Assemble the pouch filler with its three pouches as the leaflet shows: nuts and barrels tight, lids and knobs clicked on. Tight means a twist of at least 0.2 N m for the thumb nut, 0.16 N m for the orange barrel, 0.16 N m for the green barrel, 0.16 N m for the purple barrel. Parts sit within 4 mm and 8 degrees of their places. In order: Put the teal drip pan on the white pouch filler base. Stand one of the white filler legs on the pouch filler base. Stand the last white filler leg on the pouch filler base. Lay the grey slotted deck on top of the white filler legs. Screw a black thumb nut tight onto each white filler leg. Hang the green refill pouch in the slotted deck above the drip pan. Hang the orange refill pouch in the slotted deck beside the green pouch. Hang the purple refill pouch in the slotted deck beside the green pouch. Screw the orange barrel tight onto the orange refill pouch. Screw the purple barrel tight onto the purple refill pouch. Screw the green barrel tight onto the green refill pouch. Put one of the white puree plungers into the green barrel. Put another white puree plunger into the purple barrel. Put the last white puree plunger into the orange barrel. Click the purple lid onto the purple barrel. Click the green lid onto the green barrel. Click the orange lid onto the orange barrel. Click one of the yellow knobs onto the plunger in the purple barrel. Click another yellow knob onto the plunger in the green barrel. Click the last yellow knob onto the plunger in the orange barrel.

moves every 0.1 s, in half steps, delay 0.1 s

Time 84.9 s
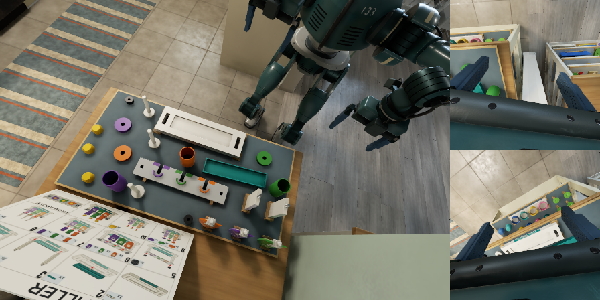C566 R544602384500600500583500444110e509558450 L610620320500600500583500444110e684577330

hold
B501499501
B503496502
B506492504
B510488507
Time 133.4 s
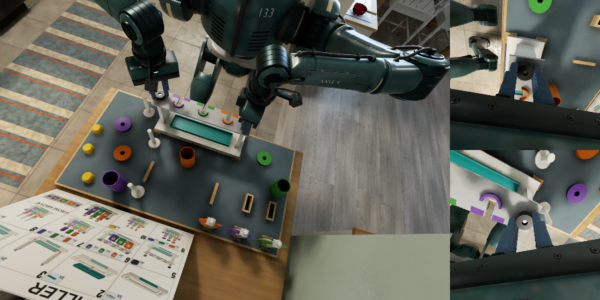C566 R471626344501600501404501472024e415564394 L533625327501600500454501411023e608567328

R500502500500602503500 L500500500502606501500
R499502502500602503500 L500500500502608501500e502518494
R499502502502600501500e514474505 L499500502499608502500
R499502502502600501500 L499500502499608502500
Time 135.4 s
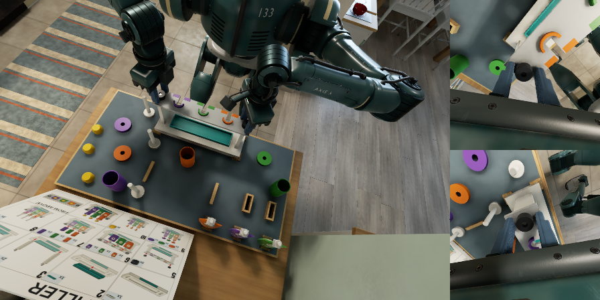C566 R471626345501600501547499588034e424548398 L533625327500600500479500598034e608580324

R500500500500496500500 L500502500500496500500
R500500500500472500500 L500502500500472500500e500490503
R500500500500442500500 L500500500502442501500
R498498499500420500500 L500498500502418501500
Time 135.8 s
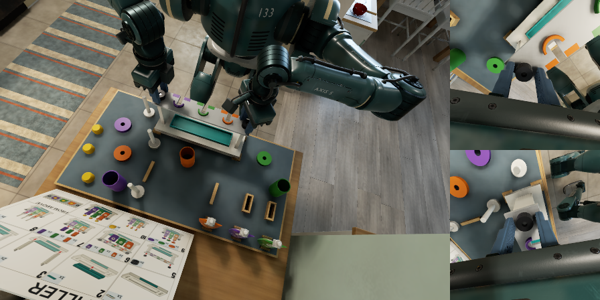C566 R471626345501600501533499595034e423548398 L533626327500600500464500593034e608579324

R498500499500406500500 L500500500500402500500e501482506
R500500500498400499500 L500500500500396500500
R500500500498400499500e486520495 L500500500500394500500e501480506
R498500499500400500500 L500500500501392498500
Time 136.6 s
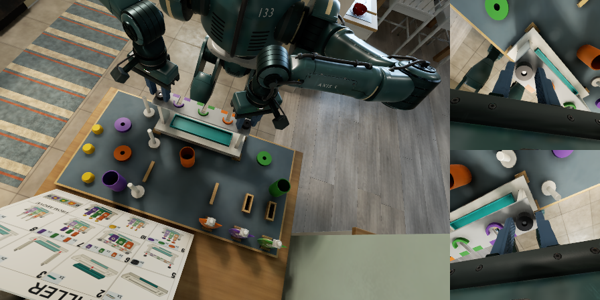C566 R471626344500600501408500540034e417559395 L533625326500600500407500464034e609572326

R498500499500400500500 L500500500500394500500e501478508
R500500500500400500500 L500500500500394500500
R500500500501400498500 L500500500502394501500e498480509
R500500500501400498500 L500500500502394501500
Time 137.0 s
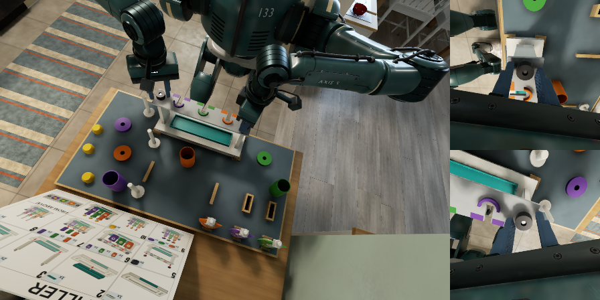C566 R471626345500600501407500464034e415563394 L533626327500600500462500407034e608568328

R500500500500398500500e495514496 L500498500500392500500
R500500500500398500500 L500500500500394500500e497476510
R500500500500400500500 L500500500500394500500
R500500500500400500500 L500500500502394501500e496476512
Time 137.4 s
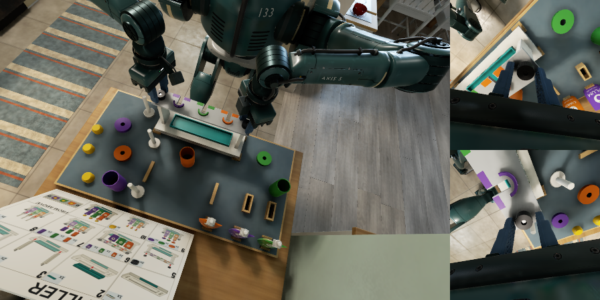C566 R471626344500600501450501413034e414567393 L533625326500600500533500406034e608563330

R500502500500400500500 L500500500502394501500
R500500500501400498500 L500498500500394500500
R498500499501400498500e497512498 L500500500501394498500e493472515
R498500499500400500500 L500500500500394500500
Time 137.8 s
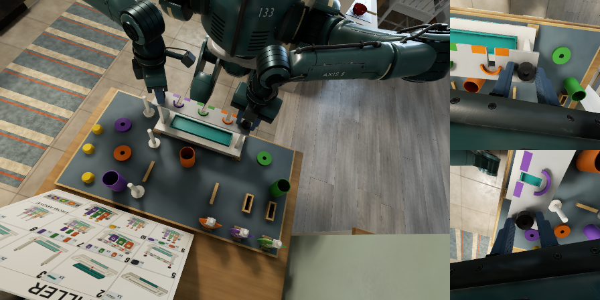C566 R471626344500600501534501406034e413571391 L533625327500600501595500469034e607558332

R500500500500400500500 L500500500500394500500e494472518
R502500501500400500500 L500500500502394501500
R500500500500402500500e497512498 L500498500500396500500e492472519
R500500500500418500500 L502500501500414500500
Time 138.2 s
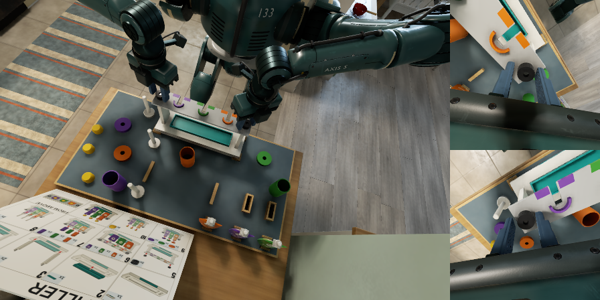C566 R471626344500600500590500456034e412574391 L533625326499600501588500548034e606552336

R500500500500440500466 L500500500500440500466
R500502500500466500500 L500500500500468500500
L500500500500488500500
R500500500
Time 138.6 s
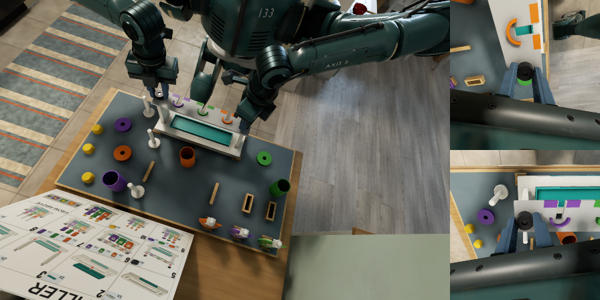C566 R471626344500600500600500493025e411576390 L533625326500600501563500578024e604548339

R500500500500504500500 L500500500500504500500
R500500500500528500500 L500500500500530500500e501504496
R500500500500558500500 L500500500500560500500
R500500500500582500500e506484502 L500500500500584500500
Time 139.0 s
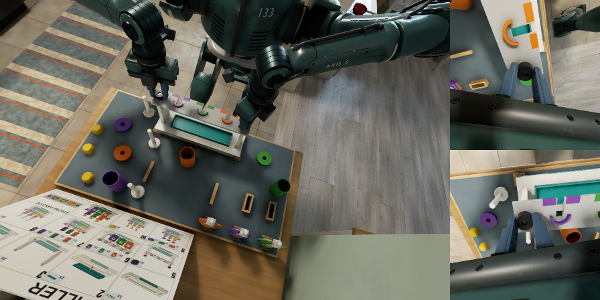C566 R471626344501600500597500478025e411576390 L533625326500600501574500567023e604548339

R500500500500596500500 L500500500500598500500
R500500500500600500500 L498500499500604500500e508526483
R501500498500600500500 L498500499500608500500
R501500498499602502500e505482504 L500500500499608502500e507526485
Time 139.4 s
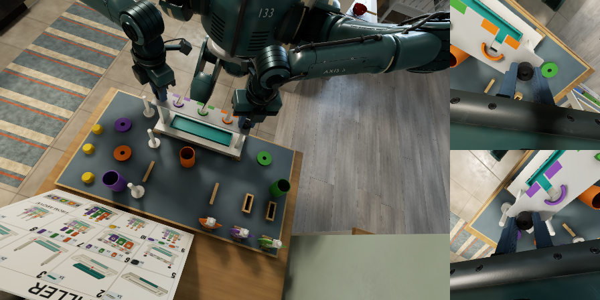C566 R471626344500600501566500424025e412573391 L533625326500600501600500509023e606554335

R498500499499602502500 L500500500500606503500
R500500500499602502500 L499500502500608500500e503524487
R500500500499602502500 L497500500500608500500
R498500499499600502500e505480506 L500500500500606500500e503522490
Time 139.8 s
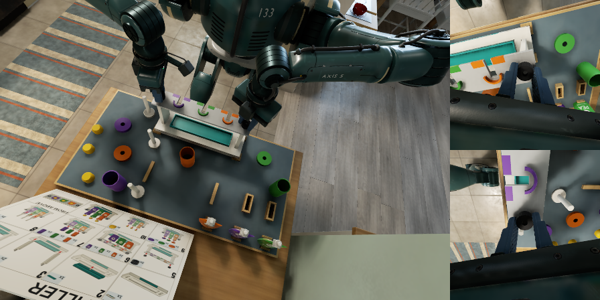C566 R471626344500600501484501401025e413570392 L533625327501600501566500425023e608560331

R498500499499600502500 L500500500500606500500
R500500500499602502500 L500502500500608500500e503522490
R500500500499602502500 L498502499500608500500
R498500499499602502500e507480508 L500502500500608500500e502520491
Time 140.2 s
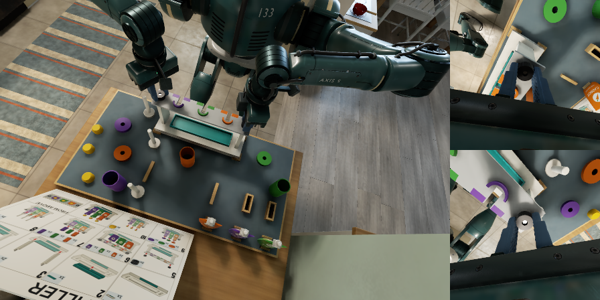C566 R471626345500600502419501441025e414566393 L533626327501600501490501400023e608565329

R498500499499602502500 L500502500499606502500
R498500499499602502500 L500502500499606502500
R498502499499600504500e511476506 L498502499500608500500e502518494
R500502500500600503500 L498502499500608500500
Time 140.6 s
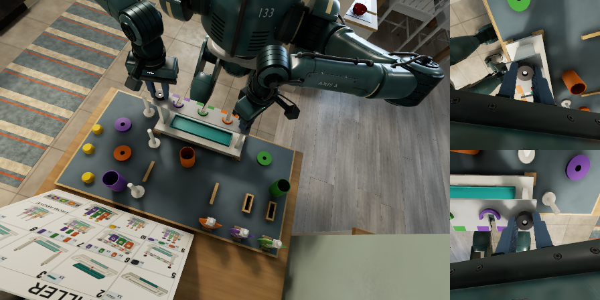C566 R471626344501600501401501515025e415562394 L533626327501600500421501439023e608570327

R499502502500602503500 L498502499500608503500
R499502502500602503500e514474505 L497502500500608503500e504518495
R499502502500602503500 L499502502499608502500
R499502502502602501500 L499502502499608502500
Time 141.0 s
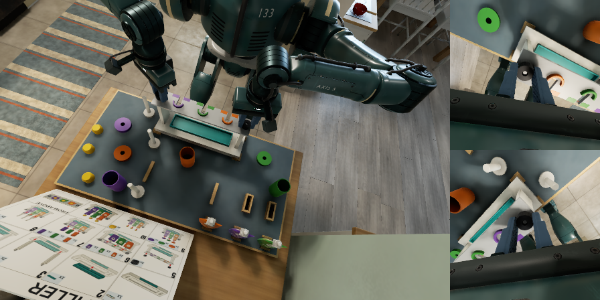C566 R471626344501600500441500580025e418557396 L533626326501600500402501517023e608574326

R500502500502600501500 L500502500502606501500e501518496
R500502500503600502500e520470503 L498502499502606501500
R499502502502600501500 L499502502502606501500
R499502502502582501500 L499502502502588501500
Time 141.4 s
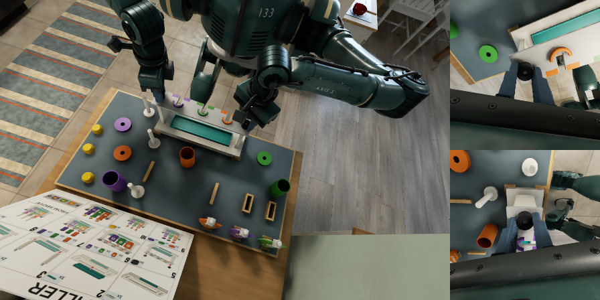C566 R471626344501600500504500600025e421552397 L533626326500600500437500578023e608578324

R500502503502560501500 L499502502502562501500
R502502501503534500500 L499502502502534501500
hold
hold
